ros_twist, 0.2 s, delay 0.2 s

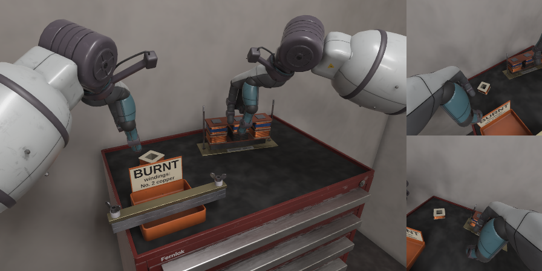R 855 40 158, 0 22 -97, 100 9 2, 25, tips 22 27 153, 22 89 154, 9 54 93. L 821 301 165, 4 -22 -98, -100 -8 -2, 25, tips 21 -26 153, 22 -89 154, 9 -54 93. Camera 235 292 455, 86 -23 -45, -25 -97 0

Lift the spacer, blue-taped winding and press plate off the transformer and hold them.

right_twist: {linear: {x: 0.189, y: -0.100, z: 0.036}, angular: {x: -0.35, y: -0.02, z: -0.13}}
right_gripper: {position: 0.024}
right_thumb: {thumb_x: 0.000, thumb_y: 0.000, thumb_z: 0.000}
right_index: {index_x: 0.000, index_y: 0.000, index_z: 0.000}
right_middle: {middle_x: 0.000, middle_y: 0.000, middle_z: 0.000}
left_twist: {linear: {x: 0.206, y: -0.112, z: 0.045}, angular: {x: 0.33, y: 0.01, z: -0.14}}
left_gripper: {position: 0.025}
left_thumb: {thumb_x: 0.000, thumb_y: 0.000, thumb_z: 0.000}
left_index: {index_x: 0.000, index_y: 0.000, index_z: 0.000}
left_middle: {middle_x: 0.000, middle_y: 0.000, middle_z: 0.000}
